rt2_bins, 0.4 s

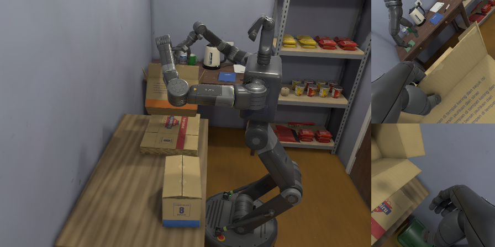R 480 -329 412, -1 0 -100, 91 42 -1, 40, tips 15 19 124, 21 74 125, 4 74 125, -12 75 122, -27 77 109. L 456 -38 436, 0 0 -100, 2 100 0, 0, tips 16 -41 124, 22 -53 126, 5 -51 123, -11 -46 121, -27 -49 110. Base. Camera 17 1464 1042, 20 -84 -51, -97 -25 3

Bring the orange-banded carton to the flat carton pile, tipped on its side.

0 128 127 128 128 128 128 150 128 128 128 128 128 128 128 128 128 128 128 128 128 128 128 141 68 81 127 127 125 255 128 128 128 128 129 127 128 128 128 128 127 128 128 128 128 128 128 128
